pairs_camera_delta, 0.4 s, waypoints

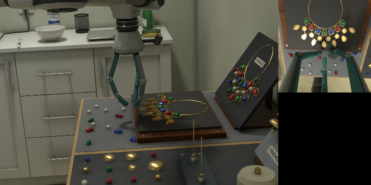R -20 25 1285, 5 95 32, -40 31 -86, 20, tips 0 -16 199, 15 8 200, -15 9 200. Base. Camera 489, -4 -95 -32

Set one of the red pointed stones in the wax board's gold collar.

position x=-39 y=+17 z=+25 rotation rx=+0.0 ry=-1.4 rz=-0.1 grip=-1 thumb thumb_x=+0 thumb_y=+0 thumb_z=+0 index index_x=+0 index_y=+0 index_z=+0 middle middle_x=+1 middle_y=+0 middle_z=+0 | base forward=+0 left=+0 turn_left=+0.0
